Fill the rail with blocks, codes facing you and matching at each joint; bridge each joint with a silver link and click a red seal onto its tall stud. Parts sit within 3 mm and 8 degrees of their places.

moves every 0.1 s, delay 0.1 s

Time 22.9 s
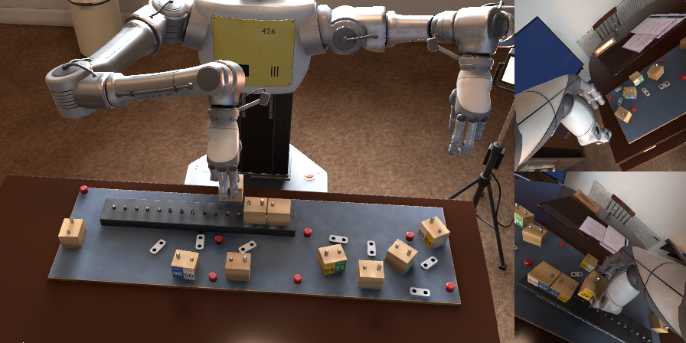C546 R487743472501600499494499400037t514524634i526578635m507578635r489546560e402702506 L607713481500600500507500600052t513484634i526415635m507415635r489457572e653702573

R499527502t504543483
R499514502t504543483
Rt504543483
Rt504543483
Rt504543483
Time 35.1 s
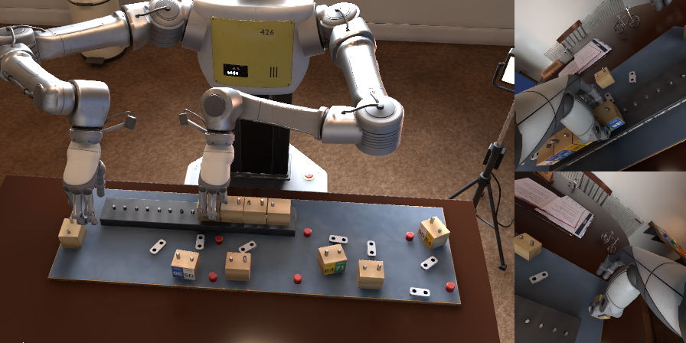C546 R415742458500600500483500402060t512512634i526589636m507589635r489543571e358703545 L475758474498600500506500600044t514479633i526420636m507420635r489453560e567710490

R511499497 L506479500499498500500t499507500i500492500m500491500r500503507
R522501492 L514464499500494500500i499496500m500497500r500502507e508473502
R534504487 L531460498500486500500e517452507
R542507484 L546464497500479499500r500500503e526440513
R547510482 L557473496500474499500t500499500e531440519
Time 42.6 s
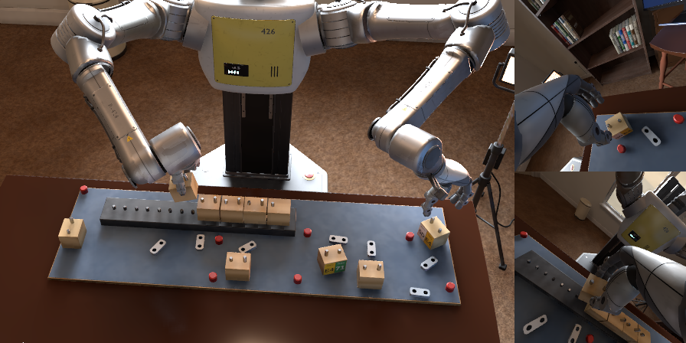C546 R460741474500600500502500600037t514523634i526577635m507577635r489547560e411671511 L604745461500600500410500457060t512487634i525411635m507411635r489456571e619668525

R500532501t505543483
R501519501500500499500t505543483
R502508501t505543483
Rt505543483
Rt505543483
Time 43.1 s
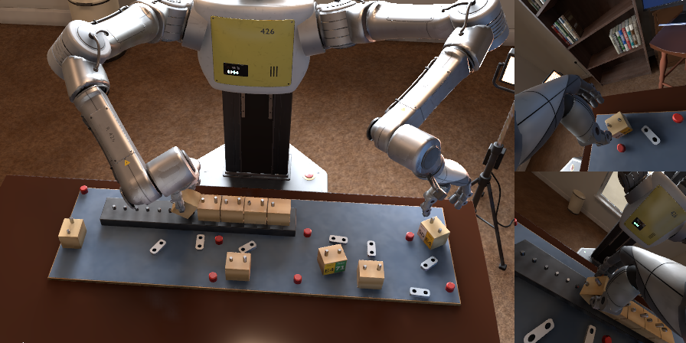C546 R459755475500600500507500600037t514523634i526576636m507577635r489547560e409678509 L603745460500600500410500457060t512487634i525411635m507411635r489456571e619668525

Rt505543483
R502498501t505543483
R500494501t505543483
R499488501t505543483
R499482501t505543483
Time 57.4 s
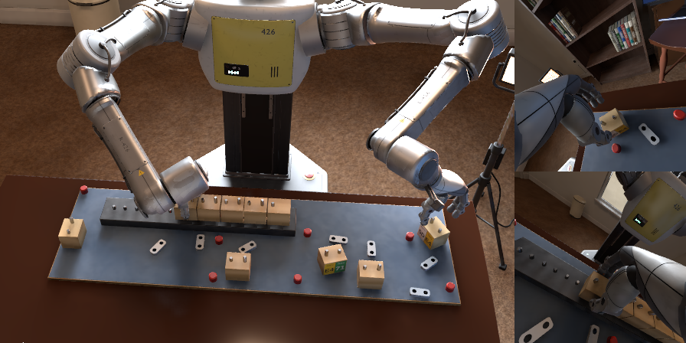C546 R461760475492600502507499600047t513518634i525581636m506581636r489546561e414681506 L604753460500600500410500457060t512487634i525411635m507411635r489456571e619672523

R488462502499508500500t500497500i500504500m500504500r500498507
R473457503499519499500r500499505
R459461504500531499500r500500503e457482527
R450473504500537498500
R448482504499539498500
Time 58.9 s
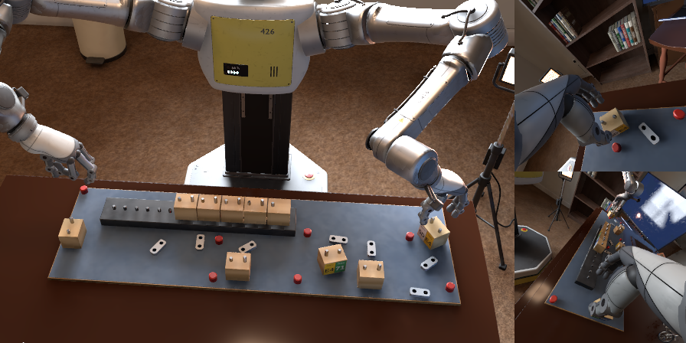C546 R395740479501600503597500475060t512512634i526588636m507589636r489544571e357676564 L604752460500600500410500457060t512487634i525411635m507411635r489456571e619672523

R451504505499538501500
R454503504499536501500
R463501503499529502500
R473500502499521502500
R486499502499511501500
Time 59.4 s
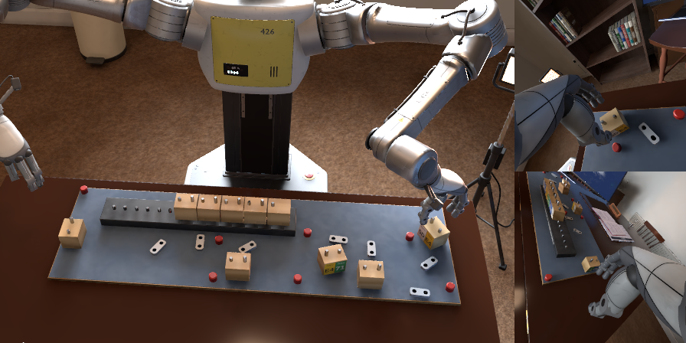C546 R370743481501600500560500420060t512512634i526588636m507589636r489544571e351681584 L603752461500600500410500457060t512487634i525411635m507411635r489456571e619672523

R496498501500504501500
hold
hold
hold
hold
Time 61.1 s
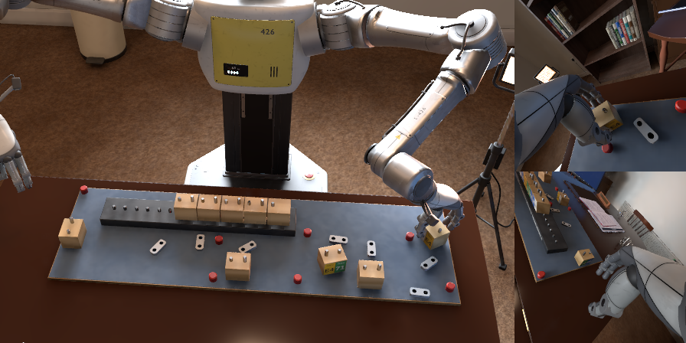C546 R367743481500600500551500414060t512512634i526588636m507589636r489544571e350681586 L604765461500600500410500457060t512487634i525411635m507411635r489456571e619677520

hold
Lt500498500i500502500m500502500
Lt501495500i500505500m500505500
L501500501m500505500
Lt501495500i500505500m500505500
L501501501i500505500m500505500
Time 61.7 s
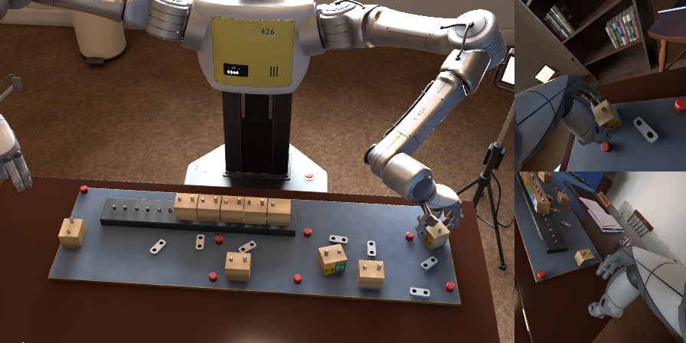C546 R367743481500600500551500414060t512512634i526588636m507589636r489544571e350681586 L604765461500600500410500457051t513483634i525416635m507416635r489456571e619677520

Lt501497501i500505500m500505500
Lt500497501i500505500m500505500
Lt501497500i500505500m500505500
L500498501t501495500i500505500m500505500
L500495501t501492499m500504499e497496499
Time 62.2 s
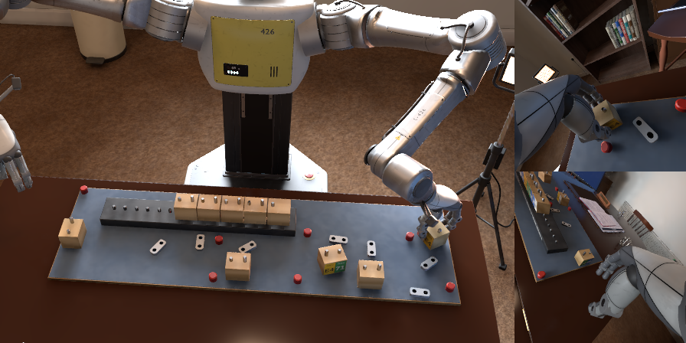C546 R367743481500600500551500414060t512512634i526588636m507589636r489544571e350681586 L604765461500600500410500457042t514480634i525422636m507422636r489456571e619677520

L499489501t502474494i499511497m499511496r500500498
L492478502500503500500t504459485i498518494m499518492r500500497
L482469503500508500500t505455482i498521493m499521491r500500497
L464467504500514500500t505455482i498523493m499522491r500500497
L449472505500519500500t505456483m499523491r500500497e482482494
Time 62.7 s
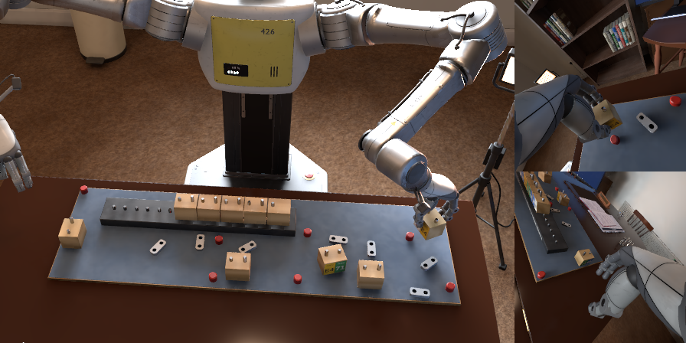C546 R367743481500600500551500414060t512512634i526588636m507589636r489544571e350681586 L598755461500600500406500465038t514476634i526423635m507423635r489456568e618673522

L442479506500522500500t505456483r500500497e477483490
L439483506500523500500t505456482r500499497e475486488
L438487507501523500500t505456482r500499497e473489486
L438489507501524501500t505456482r500499497e470490485
L438491506500524501500t505456482r500499497e468491485
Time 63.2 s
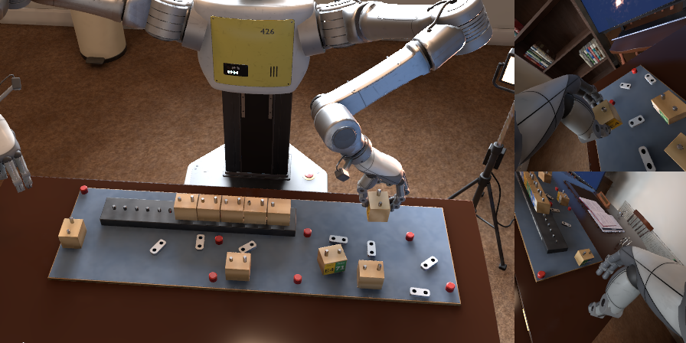C546 R366743481500600500551500414060t512512634i526588636m507589636r489544571e350681586 L566745464501600500400501506038t514477634i526423635m507423635r489455563e607664517

L437493506500524501500t505456482e466492485
L437494507500524501500t505456482r500499498
L437494507500524501500t505456482r500499499
L437495507500524501500t505456482
L437495506501524501500t505456482
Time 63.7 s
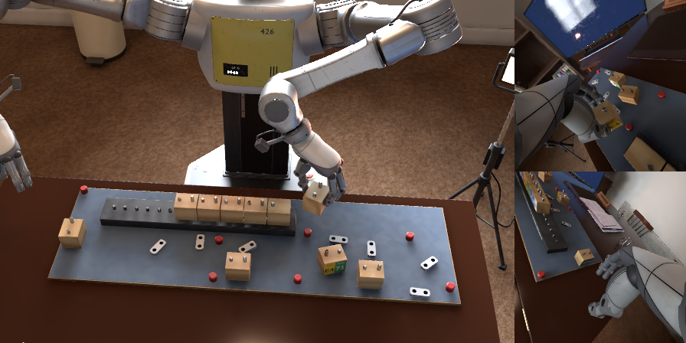C546 R366743481500600500551500414060t512512634i526588636m507589636r489544571e350681586 L532742467501600500413501549038t514477634i526423635m507423635r489454560e589660510

L437496506501524501500t505456482e461498489
L437496507500524501500t505456482e460499491
L437496506500524501500t505456482e462502492
L437497506500524502500t505456482e463504493
L437497506500524502500t505456482
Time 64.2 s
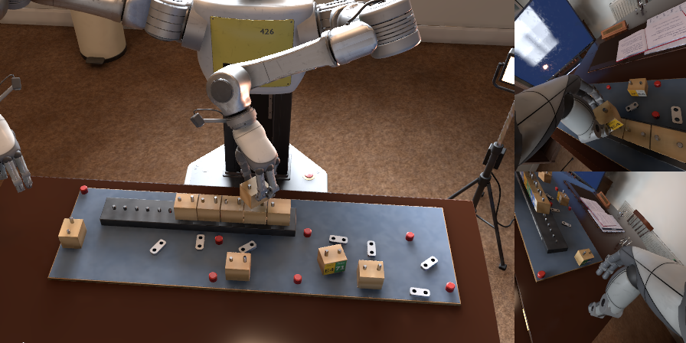C546 R366743481500600500551500414060t512512634i526588636m507589636r489544571e350681586 L497740471501600500442501582038t514477634i526423635m507423635r489454560e567659504

L437497506500524501500t505456482
L437498506500525501500t505456482
L437499506500525502500t505456482e463510497
L439501506500523502500t505456482e464511498
L443502506499522502500t505456482e466513498
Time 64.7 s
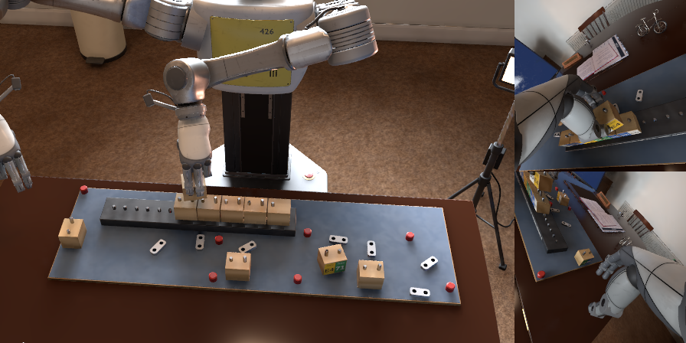C546 R366743481500600500551500414060t512512634i526588636m507589636r489544571e350681586 L463740474501600501484500599038t514477634i526423635m507423635r489454560e547662502

L455505504499517502500t505456482e473514498
L470507502499512502500t505456482
L486511501500506501500t505456482
L497516500500502501500t505456482
L501521500t505456482i496523493
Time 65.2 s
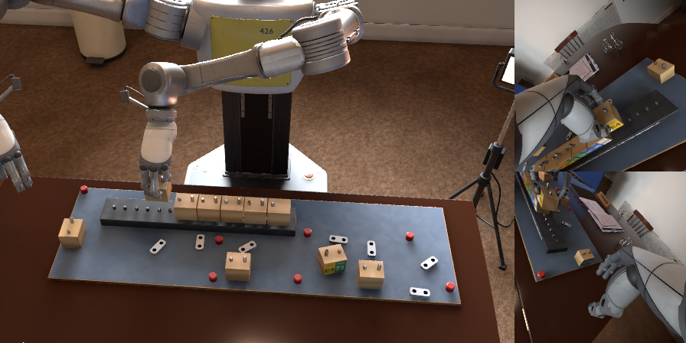C546 R366743481500600500551500414060t512512634i526588636m507589636r489544571e350681586 L445744476501600500507500600038t514477634i526423635m507423635r489454560e534668502

L501522500t505456482
L501520500t505456482
L501516500t505456482
R501498501 L501509501t505456482
Lt504456482
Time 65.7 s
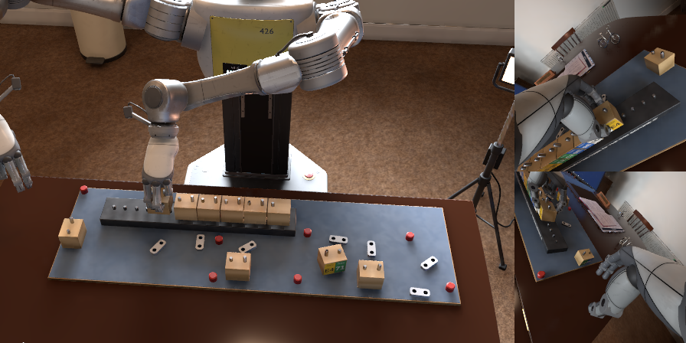C546 R366743481500600500551500414060t512512634i526588636m507589636r489544571e350681586 L445755475500600500507500600038t514477634i525423635m506423635r489454560e533675499

Lt504456482
Lt504456482
Lt504456482
Lt504456482
L501498500t504456482
Lt504456482
Lt504456482
Lt504456482
Lt504456482
Lt503456482
L502499501t503456482
L503499501t503456482
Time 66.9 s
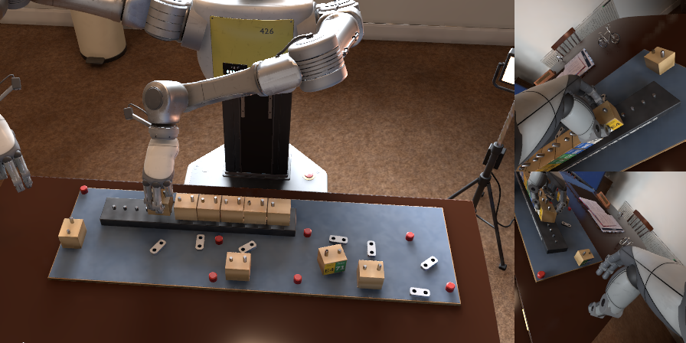C546 R366742481500600500551500414060t512512634i526588636m507589636r489544571e350681586 L445755475500600500507500600038t514477634i525423635m506423635r489454560e533676499

L504498501499500500500t503456482
L504498501t503456482e500497501
L504499502499500500500t503456482
L504499502t503456482
L504501501499499500500t503456482
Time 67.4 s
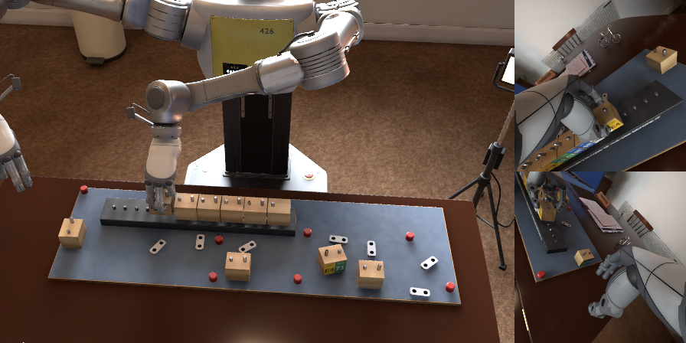C546 R366742481500600500551500414060t512512634i526588636m507589636r489544571e350680586 L447755475500600499507501600038t514477634i525423635m506423635r489454560e534674499

L503504501t503456482
L501506501500500500500t503456482
L501507501t503456482
L501505501t502456482
Lt502456482
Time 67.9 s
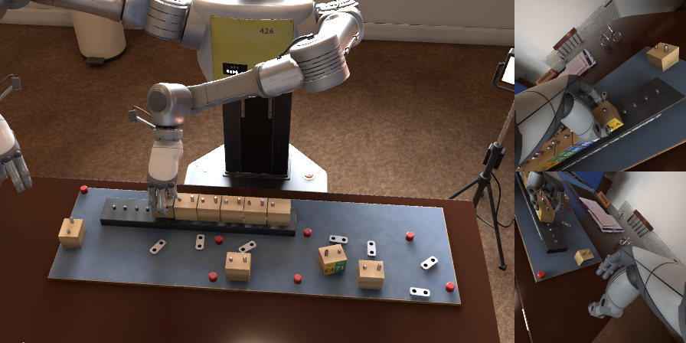C546 R366743481500600500551500414060t512512634i526588636m507589636r489544571e350680586 L447758475500600498506502600038t514477634i525423635m506423635r489454560e534676498

L501500501t502456482
Lt502456482
Lt502456482
Lt500477494i499512497m500512496
L501499501t500501500i500501500m500501500
R507498500 Li500499500m500499500
R519497497
R532493494 Lt500499500i500499500m500499500
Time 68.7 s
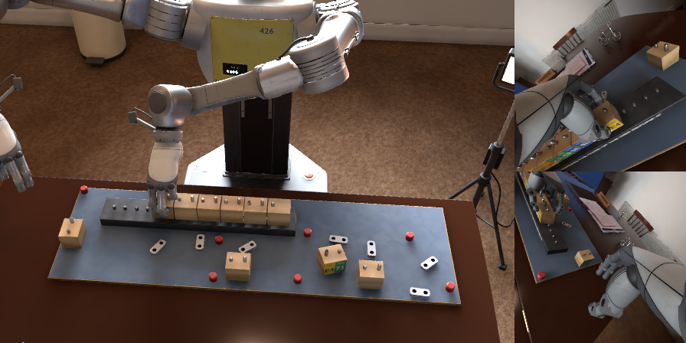C546 R368742481500600500551500414060t512512634i526588636m507589636r489544571e350680586 L447758475501600498506502600042t514479634i525422635m506421635r489454560e534676498

R543489492 Lt500500499i500499500
R549485491 L501498501t499504500i500495500m500496500
R551482490 L501497501t499508500i500491500m500491500r500502505
R551482490 L504488500t498509500i500489500m500488500r500501506
R551482490 L508474499500499500500t499506500i500493500m500493500r500500507
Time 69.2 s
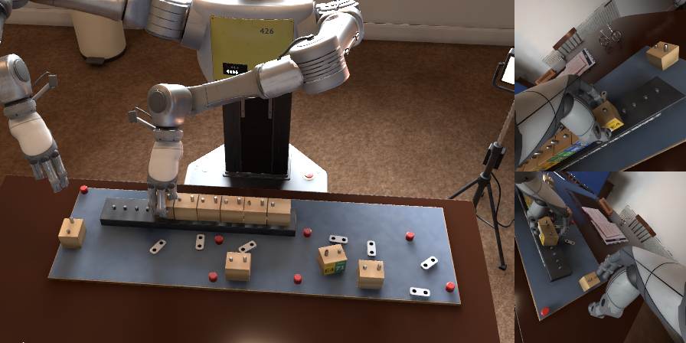C546 R392736476500600500551500414060t512512634i526588636m507589636r489544571e353676579 L448758475501600498506502600054t513484634i525414635m506415636r489455562e534676498

R550483490 L519465498500498500500t500502500i500498500m501499500r500501506e518479505
R549484491 L532465496500496500500i500501500r500501505e530476505
R543488492 L543470493500495500500t500499500r500502503e538480504
R533493494 L549477491500494500500r500501502e543485503
R521497497 L552484490500494500500e544490503
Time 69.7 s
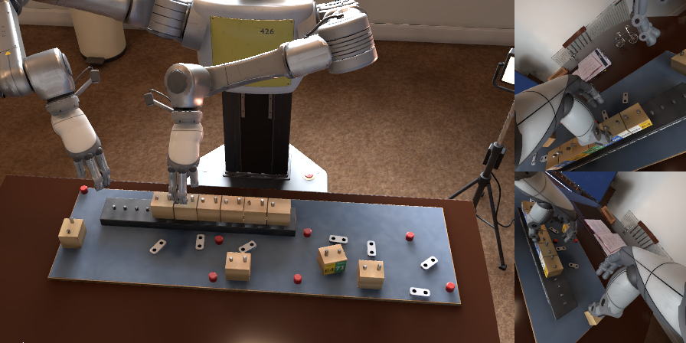C546 R416729470500600500551501414060t512512634i526588636m507589636r489544571e360668566 L463742473500600498500502600061t512488634i525411635m507411636r489456571e547666500

R509499500 L553489491501494500500e545493504
L554492491501493499500e545495506
L554494491500493499500e544498507
L555496490500494499500e544500509
L555498490500494500500e544502510
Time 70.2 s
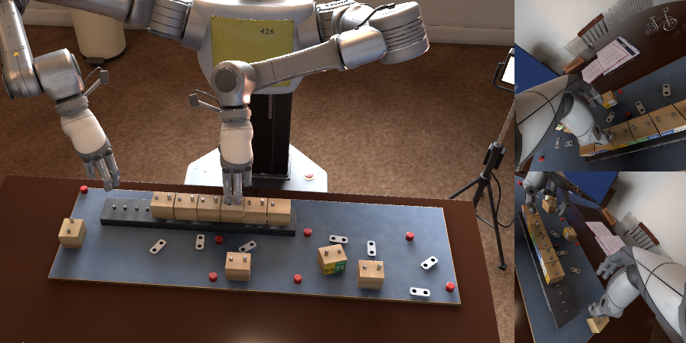C546 R420729470500600500551500414060t512512634i526588636m507589636r489544571e362666563 L491737467500600498488502599061t512487634i525411635m507411636r489457571e572662504

L555499491501493500500e542503512
L554500491501493499500e541505513
L554500491500494499500e540506515
L554501491500494499500e540506517
L554501490500493500500e537508518
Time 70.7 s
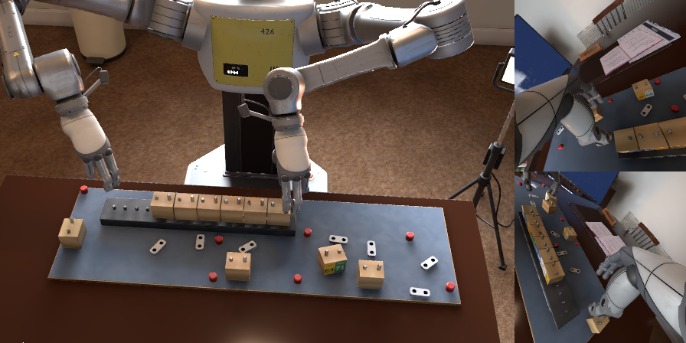C546 R420729470500600500551500414060t512512634i526588636m507589636r489544571e362666563 L520737462500600499477501597061t512487634i525411635m507411636r489457571e596663511

L554502491500493500500e535509519
L554502491500494500500e534509520
L554503491500494499500e532510520
L555504490500493499500e529510520
L554503490500493500500e526510521
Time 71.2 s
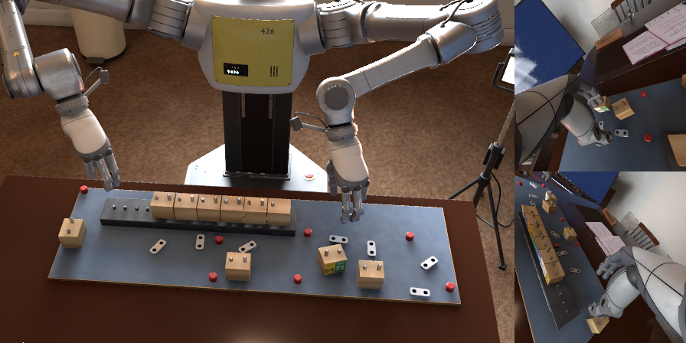C546 R420729470500600500551500414060t512512634i526588636m507589636r489544571e362666563 L549739456500600499465501594061t512487634i525411635m507411636r489457571e616668522

L554503491500493500500e525511521
L553503491500494500500e522510520
L553503491500494500500e519509519
L554503491500493499500e517509518
L554503491499493499500e515509517
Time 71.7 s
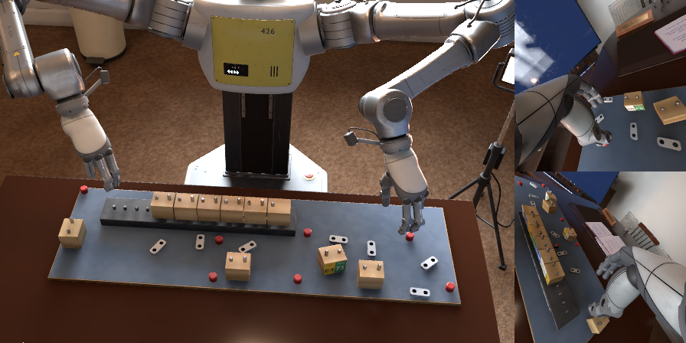C546 R420729470500600500551500414060t512512634i526588636m507589636r489544571e362666563 L578741451500600500454500589061t512487634i525411635m507411636r489457571e630673535

L553502491499494500500e513507516
L552502491500494500500
R500499501 L552502491500494500500
L546501492500494499500
L536499494499495499500
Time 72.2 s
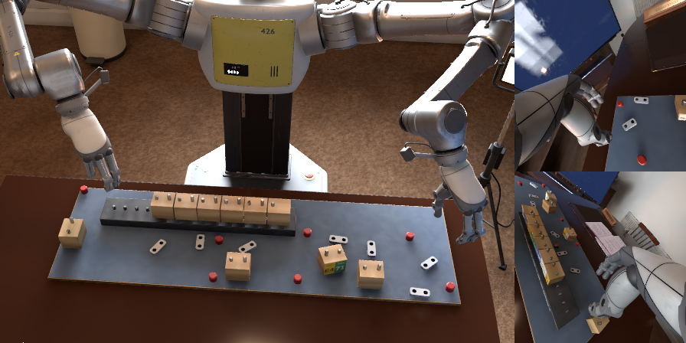C546 R420729470500600500551500414060t512512634i526588636m507589636r489544571e362666563 L606742445499600500444499583061t512487634i525411635m507411636r489457571e637677544

L523499497
hold
L502499501
hold
hold
hold
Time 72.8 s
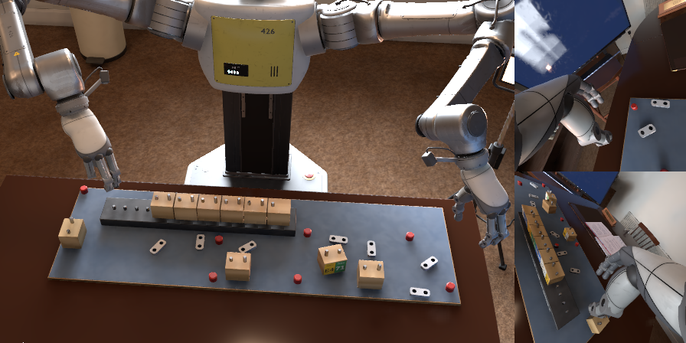C546 R420729470500600500551500414060t512512634i526588636m507589636r489544571e362666563 L615742444500600500442500581061t512487634i525411635m507411636r489457571e639678546

hold
R499499501 L498499501
hold
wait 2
R501499500
R509495497498498498500
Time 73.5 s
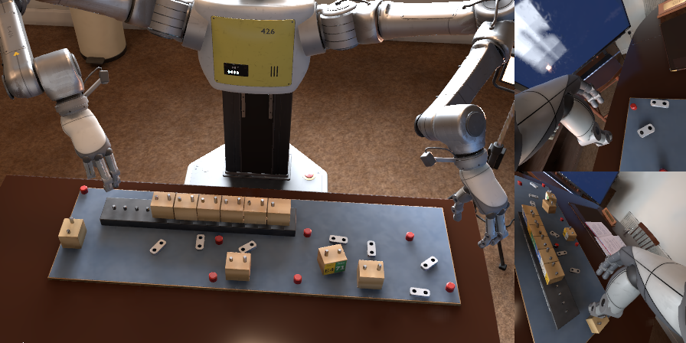C546 R420729469500600500551500414060t512512634i526588636m507589636r489544571e362666563 L614742444500600500442500581061t512487634i525411635m507411636r489457571e639678546

R522489491495495496500
R538481484491492493500
R554473478488490491500e514495475
R568465475485488488500e520493469
R581457472482488485500e524495463
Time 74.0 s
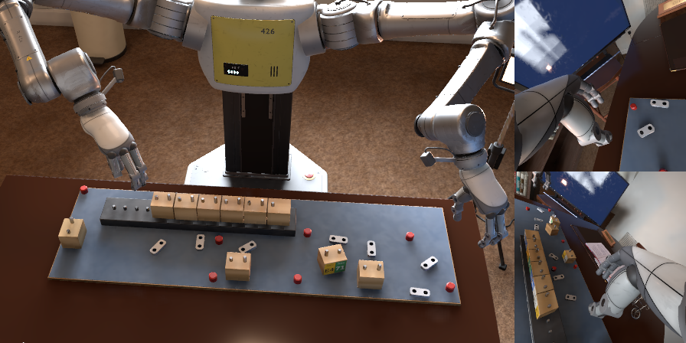C546 R439719460512598487561483423060t512512634i526588636m507589636r489544571e365665556 L614742444500600500442500581061t512487634i525411635m507411636r489457571e639678546

R590451471480489482500e528499458
R594446471480492479500e533502454
R593445472480496478500t500501500e537507452
R590448473482501478500e542512450
R583457474486507479500e546518450
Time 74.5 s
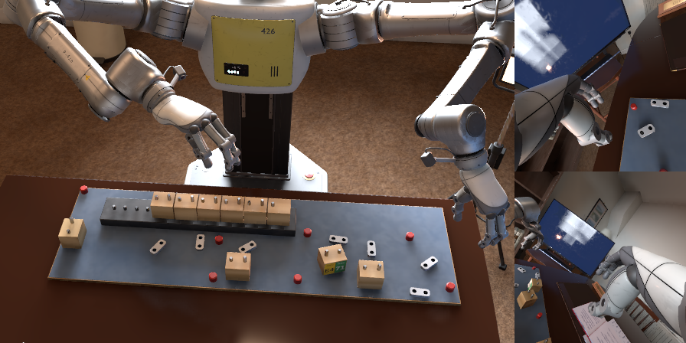C546 R489691443546579460558439445060t512513634i526588636m507589636r489544571e382663535 L614743444500600500442500581061t512487634i525411635m507411636r489457571e639678546

R574470474491512482500e551523451
R565488475497517486500e555528453
R555507478504520492500e556532458
R546524482510521499500e559536462
R538534485514521504500e560538468
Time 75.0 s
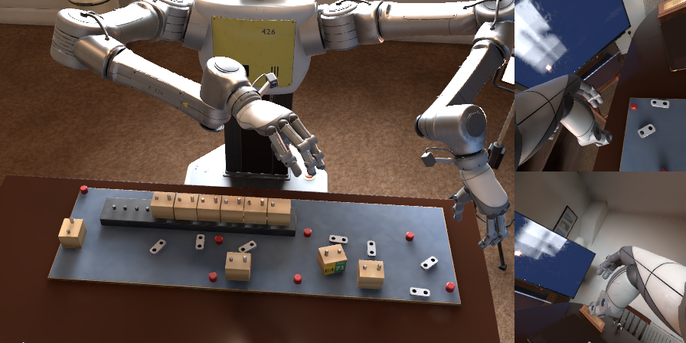C546 R525684429549567444527427437059t512513634i526588636m507589636r489544571e409672512 L615743444500600500442500581061t512487634i525411635m507411636r489457571e639678546

R529538489516520508500e560537475
R523543496520516512500e559537481
R519546505523512514500e556535487
R517548515524507514500e550532492
R515547523524503514500e543528497
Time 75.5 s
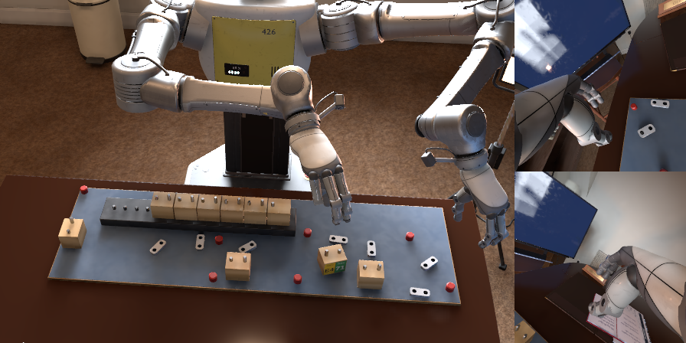C546 R538707427520591463516460410059t512513634i526588636m507589636r489544571e439690499 L615743444500600500442500581061t512487634i525411635m507411636r489457571e639678546

R512542527522500513500e538523499 Le497498497
R510533526519498511500e532519501
R508523523515497508500e523513502
R505515517510497505500e515510502
R501506508505498502500
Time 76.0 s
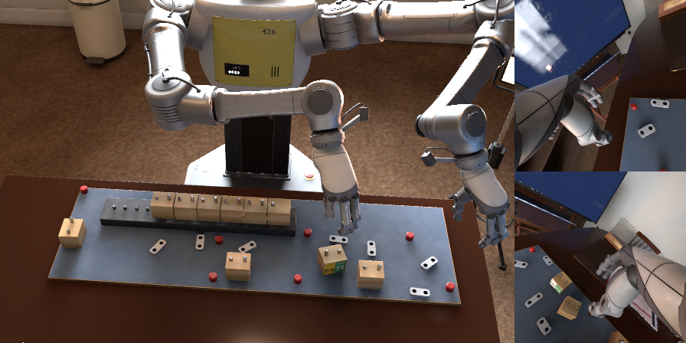C546 R544727440501600497523497403059t512513634i526588636m507589636r489544571e456701499 L615743444500600500442500581061t512487634i525411635m507411636r489457571e638677546

R500501503
hold
hold
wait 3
R498498501
R497498501
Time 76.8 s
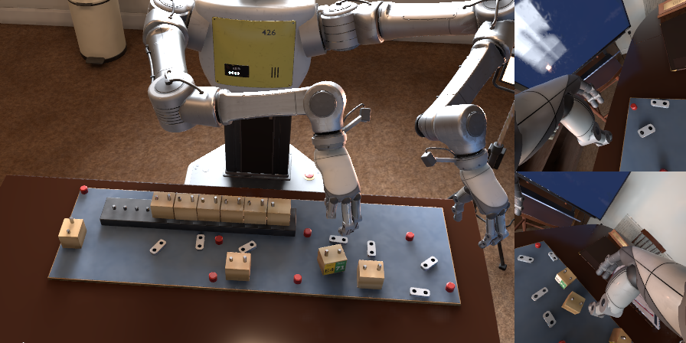C546 R544728442500600500524500403059t512513634i526588636m507589636r489544571e457703499 L615743444500600500442500581061t512487634i525411635m507411636r489457571e638678546

hold
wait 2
Li500499500m500501499
Lt499505501i498493501m499512495
Lt498513501i495485501m498532478
Lt497519499i494481499m499538458
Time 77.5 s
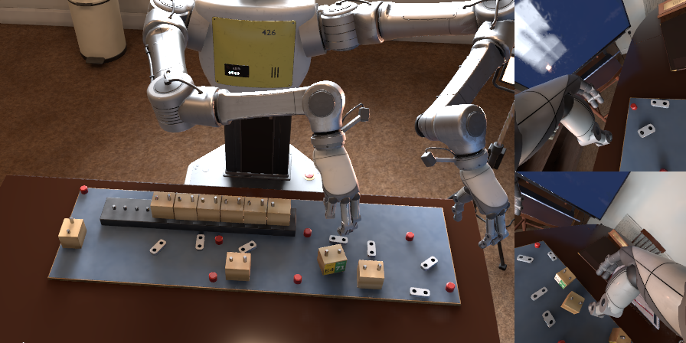C546 R543728441500600500524500403059t512513634i526588636m507589636r489544571e457703499 L615743444500600500442500581061t512488634i525409636m507414634r489457571e638678546

Lt497517498i493485498m501528453
Lm501511471
Lt499505499m501503489
Lm500500495
hold
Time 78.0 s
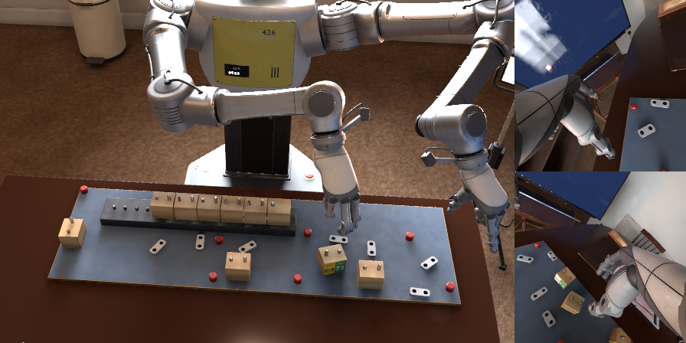C546 R543728441500600500524500403059t512513634i526588636m507589636r489544571e457703499 L615743444500600500442500581073t509510633i516388634m506453584r489457571e638678546

R499504502 Lt501494501i500503501
R499512502 Lt501490501i500506501
R499523501 Lt502488501i500509501
R499533501 Lt502489500i500510500
R499538501 Lt502490498i500510500
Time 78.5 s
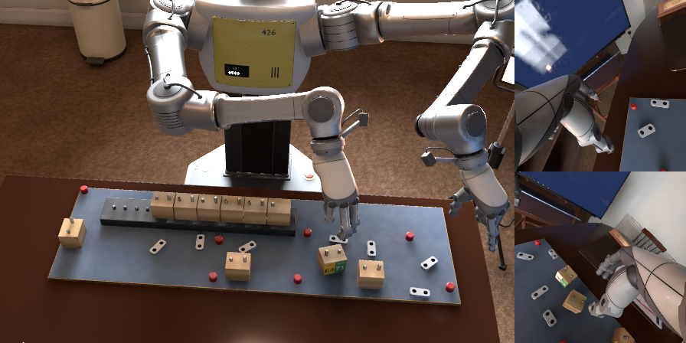C546 R544733442500600500524500403059t512513634i526588636m507589636r489544571e456706499 L615742444500600500442500581061t510501634i516395636m506453581r489457571e638678546

R499537501 Lt502490495i500511497
R499532501 Lt502490491i500511493
R499523502e501513500 Lt503490490i500511490
R499513502e501505500 Lt502490493i500509491
R499505501 Lt502491496i501509494
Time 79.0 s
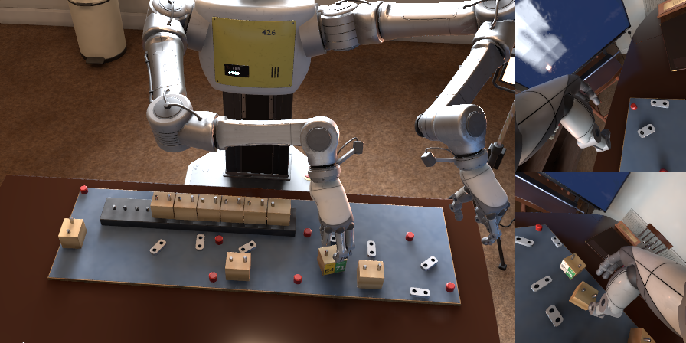C546 R543751442500600500524500403059t512513634i526588636m507589636r489544571e454717498 L615742444500600500442500581035t514484626i516413629m506453581r489457571e638677546

Lt501493499i501510498
R499499501 Li501506500
Li500505500
Lt500497500i500504500
Lt501496500i500503500
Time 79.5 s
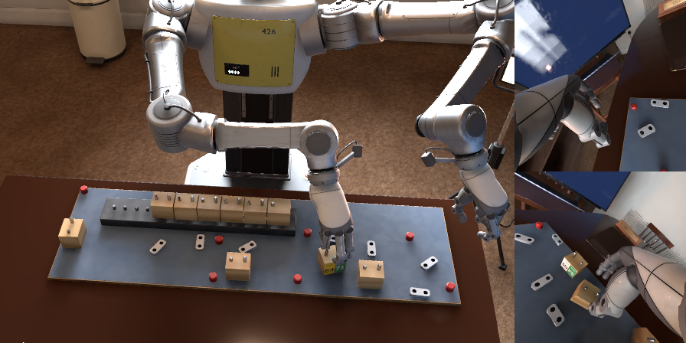C546 R543753442500600500524500403059t512513634i526588636m507589636r489544571e454718498 L615743444500600500442500581020t516475622i517425624m506453580r489457571e638677546

Lt500496498i502510497m500500498r500500499
R499501501 Lt500499500i500501500m500499500r500499500
R500513501 Lt500499500m500500501
R500525501 Lt500500501m500500501r500500501
R499528501
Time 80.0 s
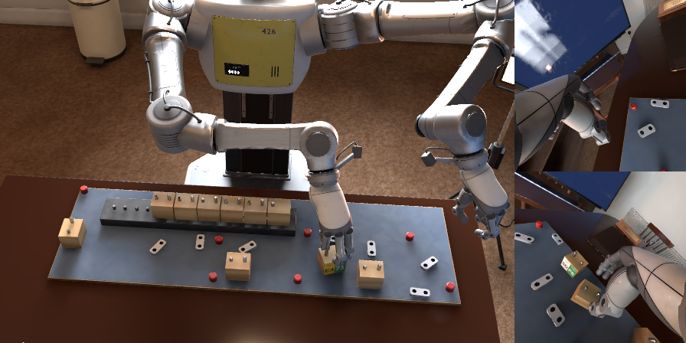C546 R544755442500600500524500403059t512513634i526588636m507589636r489544571e454719499 L614742444500600500442500581014t516471622i518430623m507453580r489456571e638677546

R499522501
R499512501
hold
R499499501
hold
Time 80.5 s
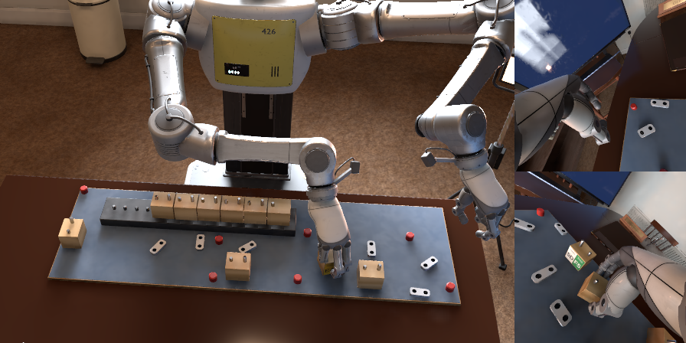C546 R544765442500600500524500403059t512513634i526588636m507589636r489544571e454725499 L614742444500600500442500581014t516471622i518428624m507453580r489457572e638677546

Rt500502500i500499500m500498500
R499499501t501505501i500495500m500495500
R499500501m500495500
Rt501504500i500495500m500494500
R499500501t501504500i500494500m500494500
R499500501t501504500i500494500m500494500
R499500501t501504500i500494500m500494500
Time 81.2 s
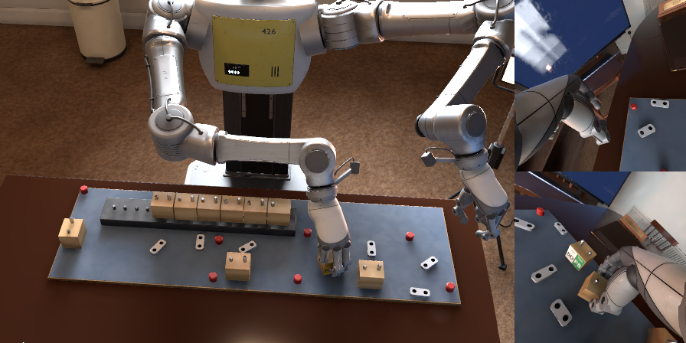C546 R544765442500600500524500403047t513519634i526582636m507581636r489544571e454726499 L615743444500600500442500581014t516471622i518428624m507453580r489457572e638677546

Rt501505500i500494500m500494500
R499498501t501507499i500496499m500496499
R499494501t502525494i499489497m500489496r500500498
R497490502500499500500t504541485i498482494m499482492r500500497
R486484506500491500500t505545482i497478493m499479491r500500497
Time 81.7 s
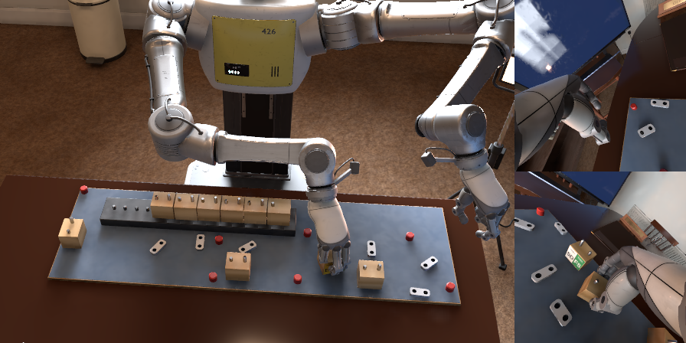C546 R544765441500600500524500403039t514521634i526577635m507577636r489544571e454726499 L615743444500600500442500581014t516471622i518428624m507453580r489457572e638677546

R472479509500481500500t505545482i497476493m499477491r500500497e459492496
R458479513500471500500t505544483r500500497e440492498
R449480516500464500500t505544483r500500497e433492502
R446482517501461500500t505544482r500500497
R446482518501461500500t505544482r500501497
